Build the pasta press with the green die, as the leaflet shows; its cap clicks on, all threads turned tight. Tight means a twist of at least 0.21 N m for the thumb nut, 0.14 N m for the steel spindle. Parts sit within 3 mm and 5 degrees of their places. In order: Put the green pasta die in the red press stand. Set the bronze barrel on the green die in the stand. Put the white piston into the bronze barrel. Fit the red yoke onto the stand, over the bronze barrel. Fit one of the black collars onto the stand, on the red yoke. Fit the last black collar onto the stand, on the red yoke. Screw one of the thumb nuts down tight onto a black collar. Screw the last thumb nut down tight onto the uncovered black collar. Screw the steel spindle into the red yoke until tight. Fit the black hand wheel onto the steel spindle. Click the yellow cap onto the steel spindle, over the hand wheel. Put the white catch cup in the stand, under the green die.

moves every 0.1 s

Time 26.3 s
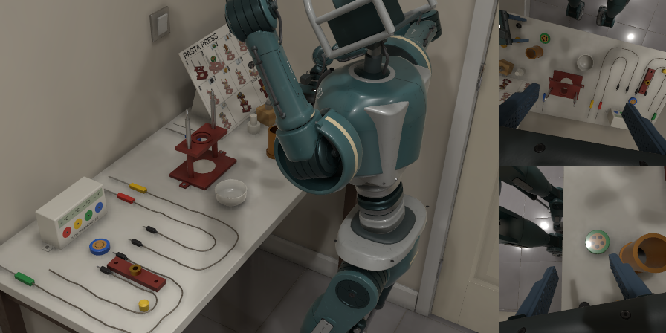C535 R546767676481586453407500537068e628697705 L501661626500600500447500415110e503627554

hold
R492499493501502499500
R484498485501505500500
R480498481500514500500
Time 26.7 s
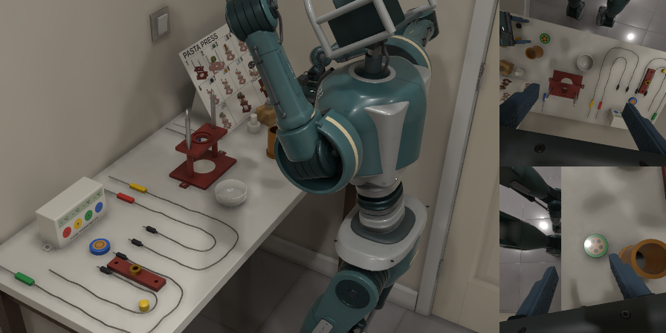C535 R543766673480587455408500540068e625697706 L501661626500600500447500415110e503627554

R480499482500524500500
R483501487500530501500
R487503492500532501500
R490507496500533501500
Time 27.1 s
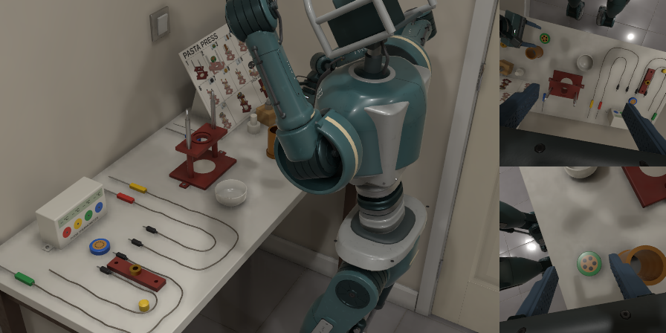C535 R536767668466587464426500568068e624698706 L501661626500600500447500415110e503627554

R492512498500533500500e496500503
R494523500500529500500
R495531501500523501500
R498531500500513501500
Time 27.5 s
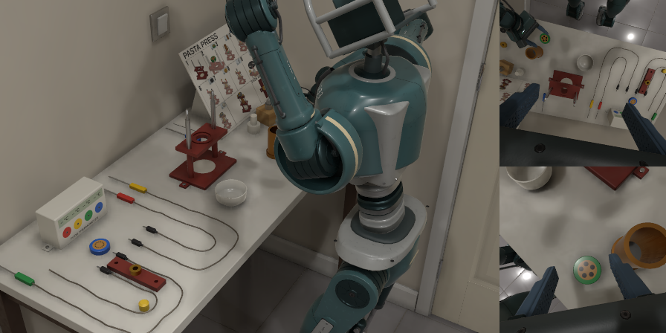C535 R533774667454587481461500592068e620699707 L501661626500600500447500415110e503627554

R499523500
R500512501500502500500
R500504501500501500500
hold
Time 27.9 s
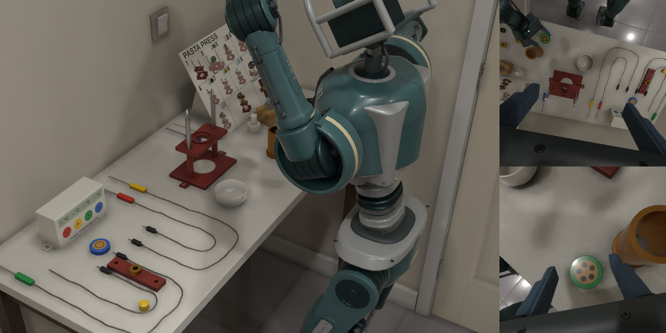C535 R533782667452587484469500595068e618701708 L501661626500600500447500415110e503627554

hold
R500500500
R500502500
R500510500
R501519500
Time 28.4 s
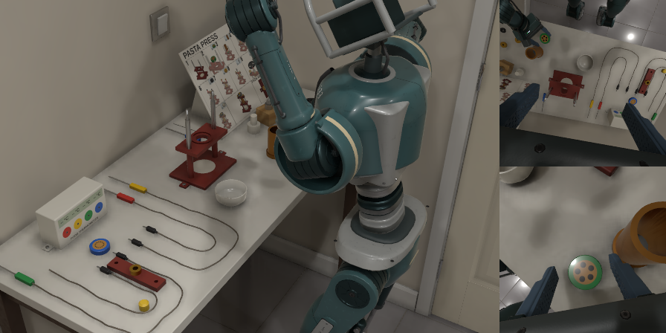C535 R533785667452587485469500595068e617702708 L501661626500600500447500415110e503627554

R501521499
R501518500500500500475
R500511500
hold
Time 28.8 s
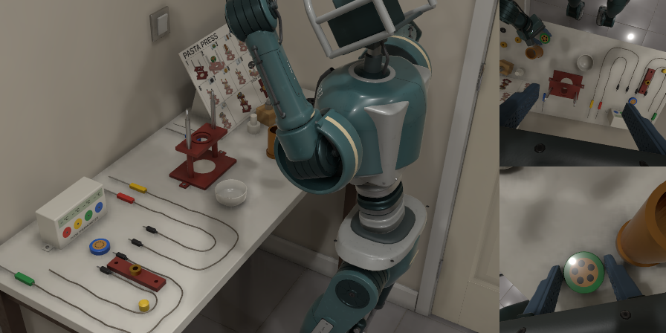C535 R534791667453587485469500595056e614705709 L501661626500600500447500415110e503627554

hold
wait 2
R501498500
R501489500
R500477500
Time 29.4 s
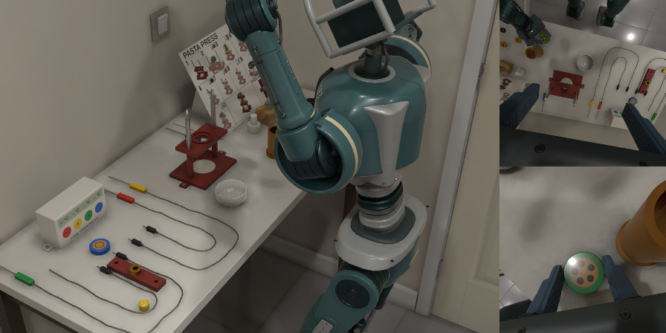C535 R534791667453587485469500595051e615704709 L501661626500600500447500415110e503627554

R499465500
R500459500
R499458499
R496463498500502500500
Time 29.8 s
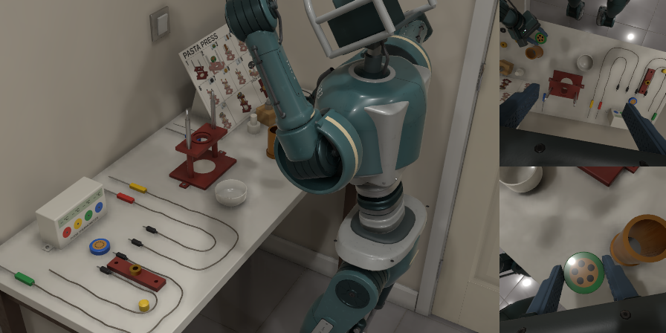C535 R534774667453587485469500595051e622700707 L501661626500600500447500415110e503627554

R483472496500509500500e483492507
R470481493500515500500
R458487491501520500500
R452490488500523501500
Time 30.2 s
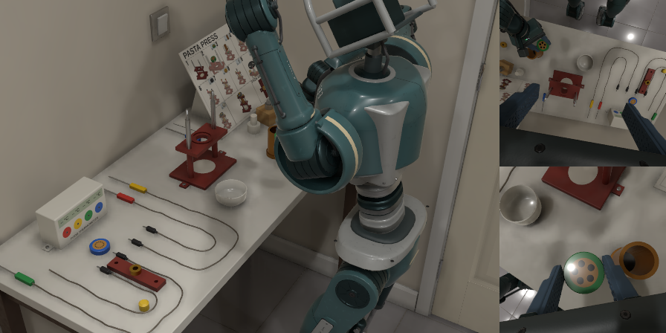C535 R523765664451587494487500599051e607697711 L501661626500600500447500415110e503627554

R449491487500525502500
R450491487500525501500e421501493
R450490486500525501500e425499487
R450490486500525501500e430500480
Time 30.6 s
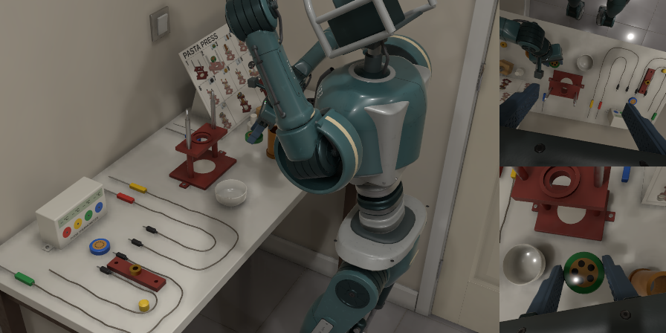C535 R501762659452587512523499597051e573698709 L501661626500600500447500415110e503627554

R452491489499523501500e440502475
R453492493500520501500e450500475 Le500500500
R459495500500514501500e465498480
R465498506500508501500
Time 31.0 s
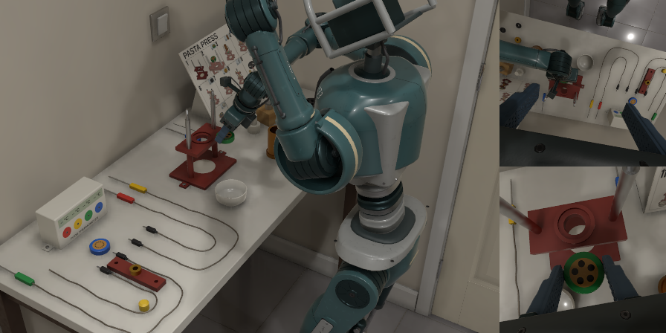C535 R484759656457587524548499588051e552698699 L501662626500600500447500415110e503627554

R468498513500504501500
R471500515
R476501515
R482501511
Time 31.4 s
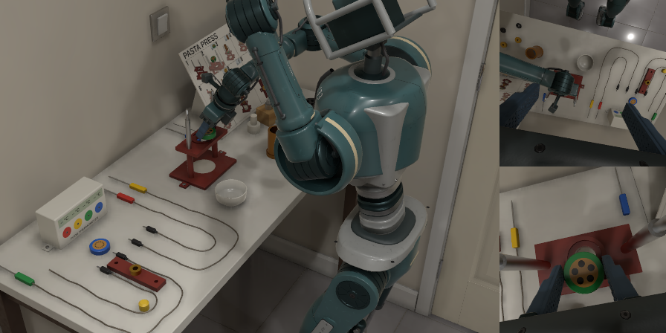C535 R471759661458587527553500585051e548699696 L501661626500600500447500415110e503628555

R490500507
hold
hold
hold
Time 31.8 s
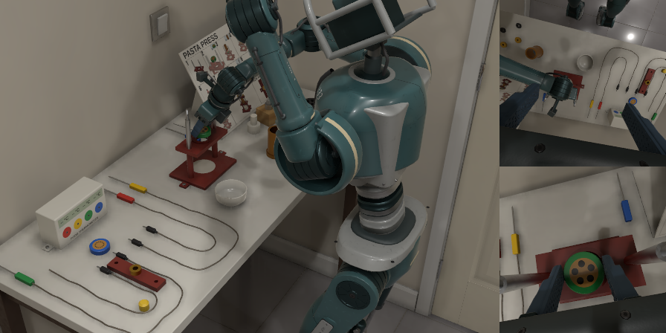C535 R467759664457586527553500585051e547699696 L501661626500600500447500415110e503628555

R499505502499500499500
R498510503498500499500
R499511502
R500508501
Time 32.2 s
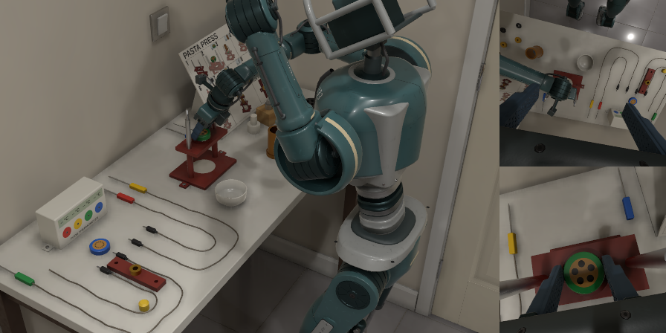C535 R466763665458587525553501585051e547701696 L501661626500600500447500415110e503628555

R500505500
hold
hold
R500501500500500500513
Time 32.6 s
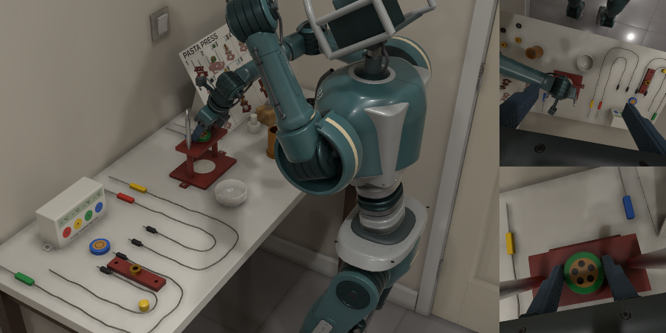C535 R466764665458587526553500585051e547702695 L501661626500600500447500415110e503628555

hold
hold
hold
R500500499
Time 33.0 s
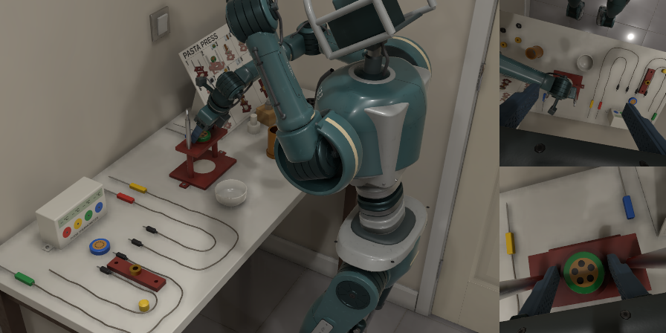C535 R466764665458587526553500585064e547702695 L501661626500600500447500415110e503628555

R501496499
R504491497
R515489492
R527490486500500500508e509493507
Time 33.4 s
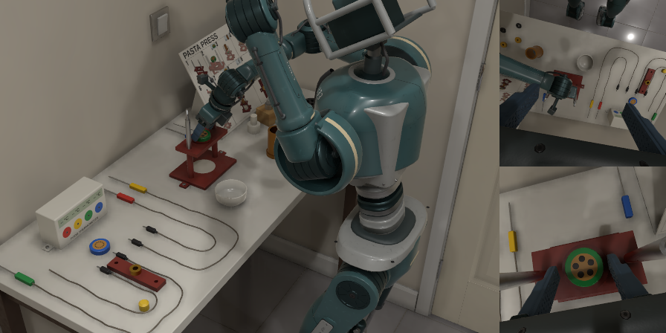C535 R469761663458587525553500585064e548700696 L501661626500600500447500415110e503628555

R539493486499499499500e515491511
R546497492498498498500
R548502506498497495500
R546504520497496494500
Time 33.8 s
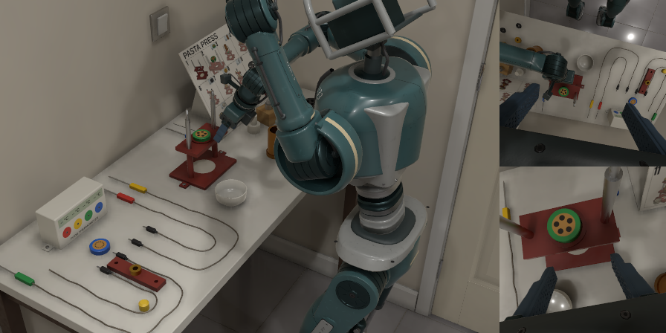C535 R484759659459588523551501586072e558698703 L501661626500600500447500415110e503627554

R544507528497495493500
R544508530497495493500
R543507530497495492500
R543507530497495492500e552494510
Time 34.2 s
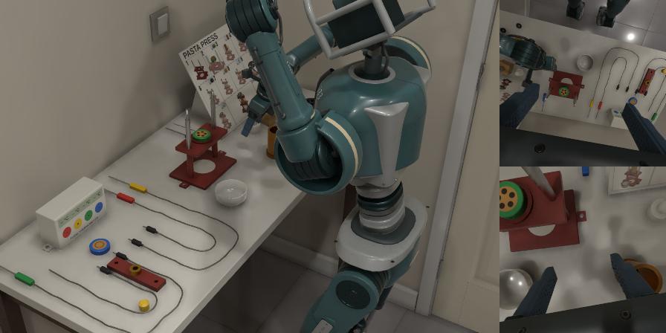C535 R505762672467593516544500590072e580698710 L501661626500600500447500415110e503627555

R541507529497495493500
R538506526498495494500
R529505520498497495500
R520503514499498496500
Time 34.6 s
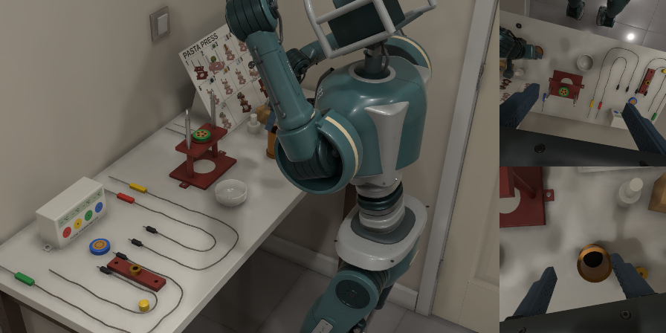C535 R521764682474596510538500593072e599697712 L501661626500600500447500415110e503627554

R510502507
hold
hold
hold
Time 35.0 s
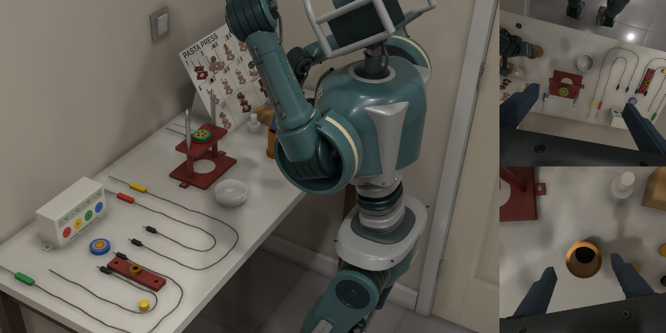C535 R524765684476597510537500593072e602697712 L501661626500600500447500415110e503627554

R499510501
R498520500
R498526500
R499525500
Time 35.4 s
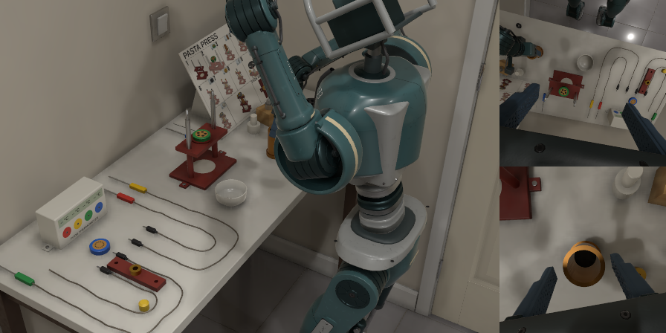C535 R523773684476597510537499593072e600699712 L501661626500600500447500415110e503627554

R500523500
R500518500
R500511500
hold
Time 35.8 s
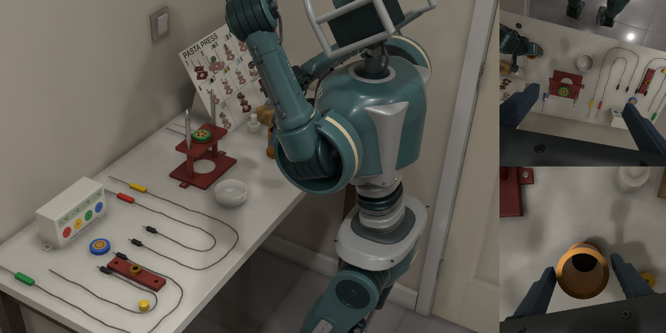C535 R523779684476597510537499593072e599702712 L501661626500600500447500415110e503627554

hold
R500500500500500500474
hold
hold
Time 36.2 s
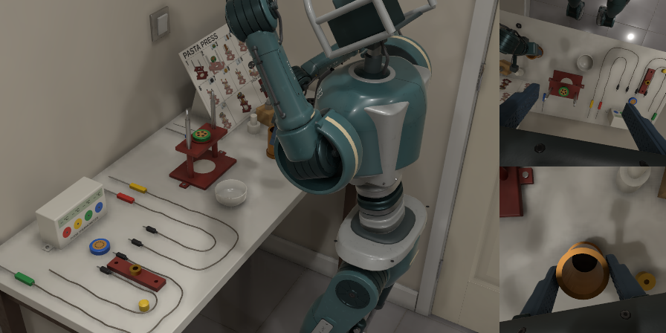C535 R523780684476597510537499593057e599702712 L501661626500600500447500415110e503627554

hold
hold
R500500500
R500498500
R500488500
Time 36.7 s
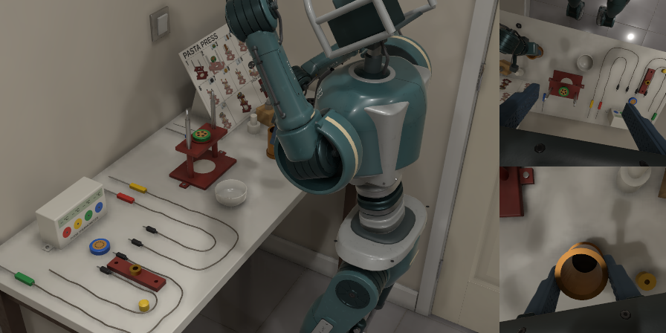C535 R523780684476597510537500593055e599703712 L501661626500600500447500415110e503627554

R499475499e502487501
R490463493500501501500
R482457486500502500500
R471461477500503500500
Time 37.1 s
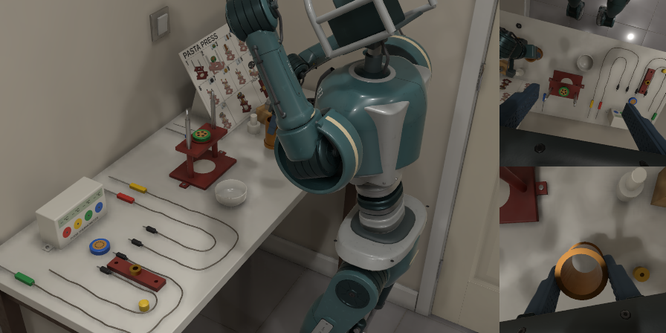C535 R520767682477597510539500592055e596697712 L501661626500600500447500415110e503627554

R464468472500505501500
R461473469500505501500
R460473470500505501500e448486489
R460473469499505501500
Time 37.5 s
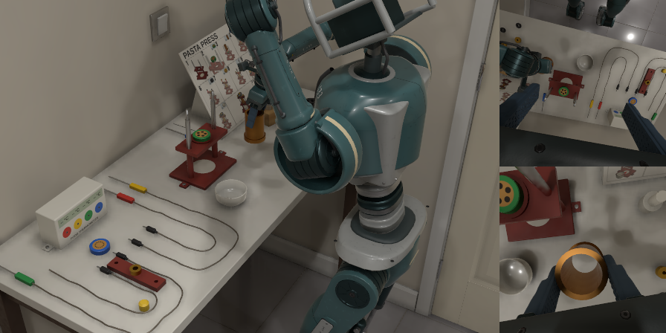C535 R506756671477597511544500590055e574693709 L501661626500600500447500415110e503627554

R461473469499505500500
R461475469500505501500
R461480472500505501500
R464489486
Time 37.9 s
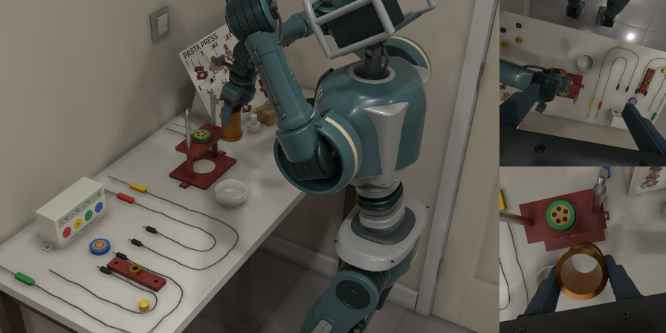C535 R487746657479597512552501586055e554689700 L501661626500600500447500415110e503627555

R466496502
R468501514500501500500
R470501517
R475500516
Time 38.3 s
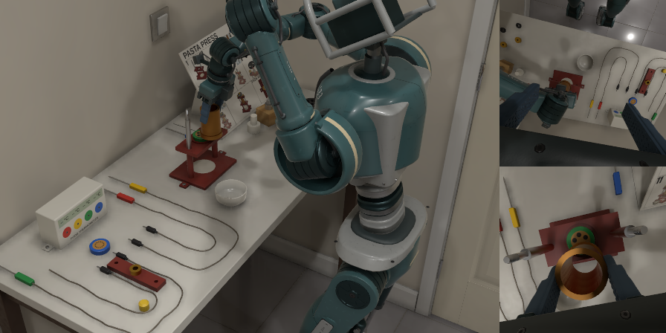C535 R474746660479597512553501585055e546690695 L501661626500600500447500415110e503627555

R481499513
R490499508
hold
R500498500
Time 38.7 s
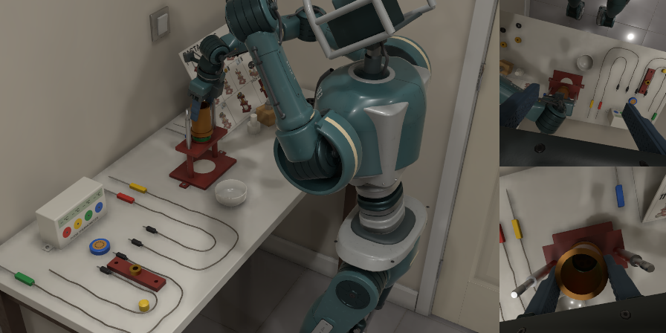C535 R468746664479597512553501585055e545690693 L501661626500600500447500415110e503627555

hold
hold
R500500499500500501500
R499502499
R499506500500500501500
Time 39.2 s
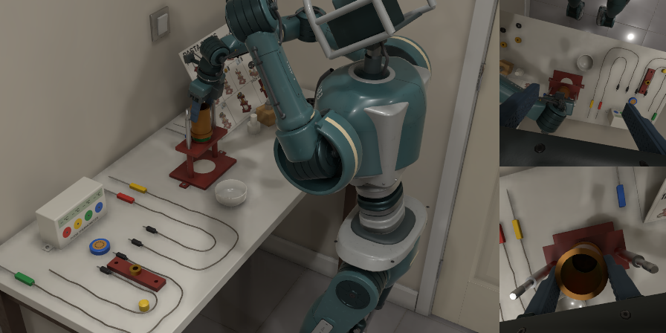C535 R467748664478597512553501585055e545691693 L501661626500600500447500415110e503627555

R500507500
R501505500
hold
hold
R500501500500500500514
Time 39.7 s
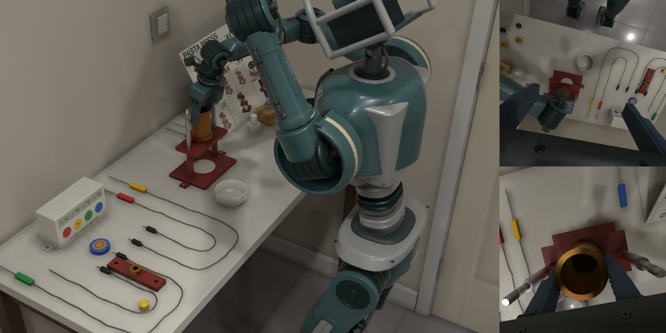C535 R467750664477597512553502585054e545692694 L501661626500600500447500415110e503627555

hold
hold
hold
R501498499
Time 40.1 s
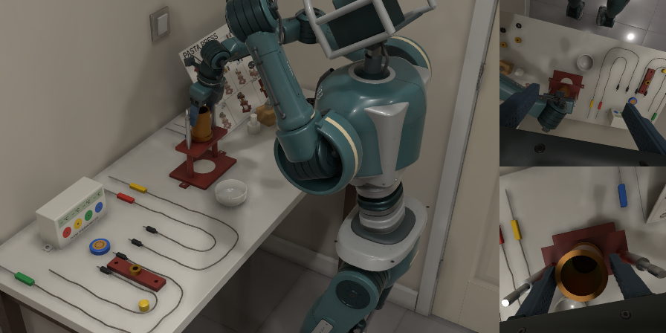C535 R467750664477597512553502585068e545692694 L501661626500600500447500415110e503627555

R502493499e502492501
R510489494
R523490486
R535495488500498499470
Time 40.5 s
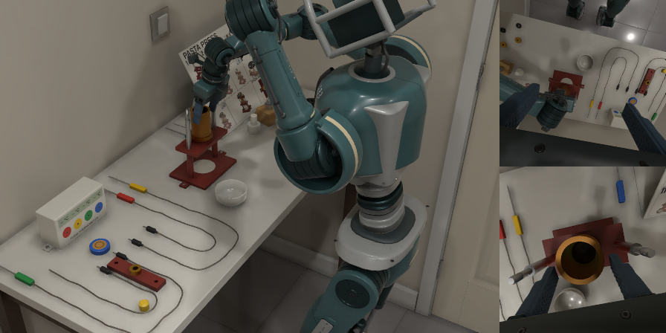C535 R472746661477597512553502585068e547689695 L501661626500600500447500415110e503627554

R541502501499495498500
R538511520498492496500
R529518537498490494500
R521521546498488493500
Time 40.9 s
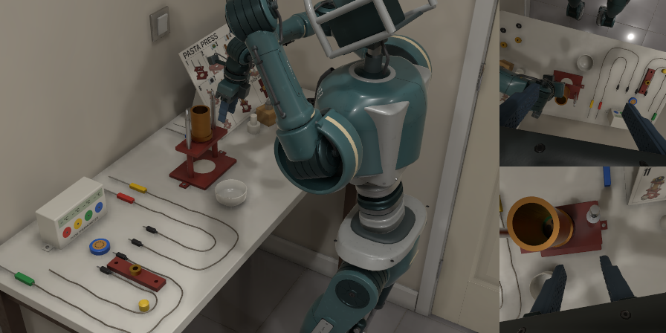C535 R487750668480598508544501590041e560691703 L501661626500600500447500415110e503627554

R518522549498488493500
R518522550498488494500
R518521549498488494500
R519521549499488494500
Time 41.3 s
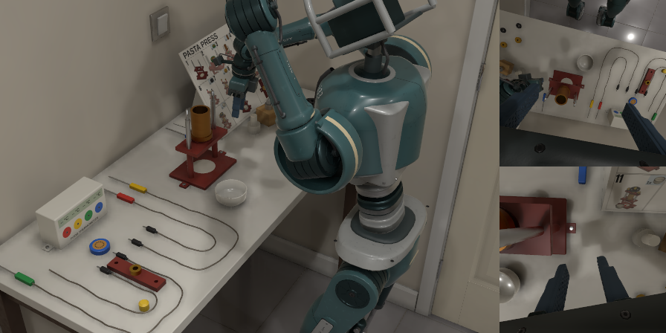C535 R495759688488599503527501596038e572696708 L501661626500600500447500415110e503627554

R518521549499488494500
R518521549499488494500
R517520547500488494500e508502502
R515517540500490495500e504501501
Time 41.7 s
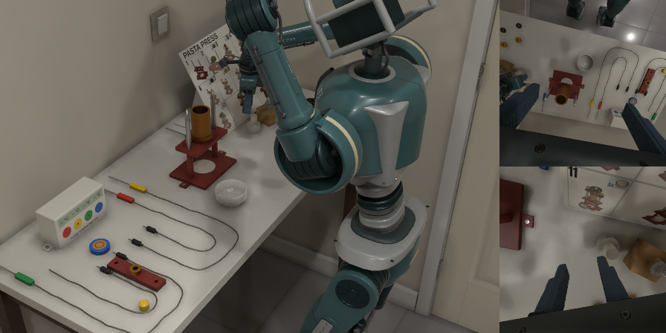C535 R502768709496600500510501599038e577699710 L501661626500600500447500415110e503627554

R510511530500493496500e501503500
R507507518500496497500
R502503508501498499500
hold
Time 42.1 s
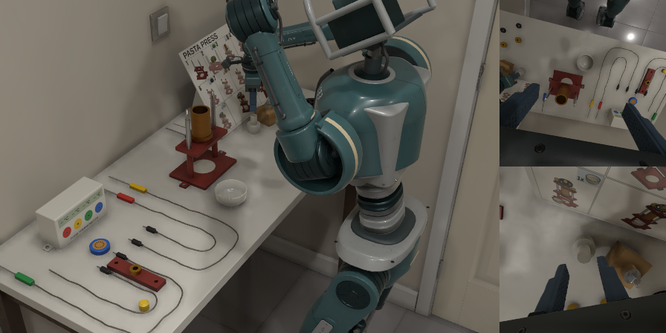C535 R506771718500600500503500600038e578700710 L501661626500600500447500415110e503628555

hold
R500500499
R500506499
R500515500
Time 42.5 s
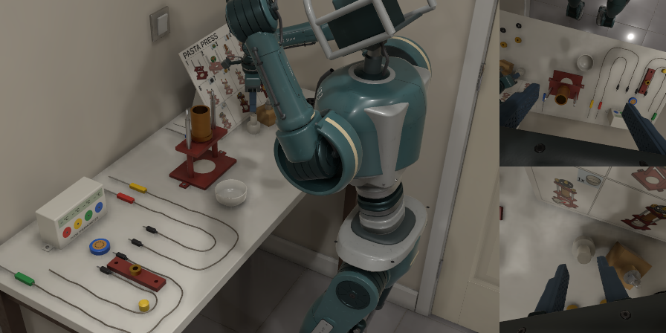C535 R506772717500600500503500600038e578700710 L501661626500600500447500415110e503628555

R500522501
R501522501
R500516500
R500507500
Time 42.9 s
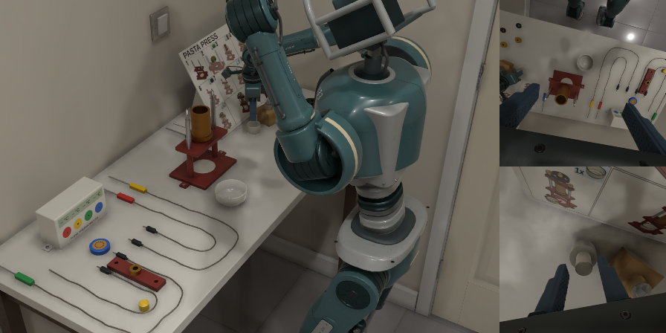C535 R506780718500600500503500600038e576704709 L501661626500600500447500415110e503628555

R500501500
hold
R500500500500500500475
hold
R500500500
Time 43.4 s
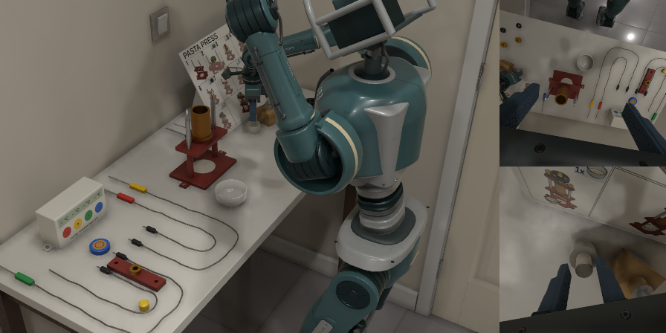C535 R506781718500600500503500600033e576704709 L501661626500600500447500415110e503628555

hold
hold
hold
R500494500
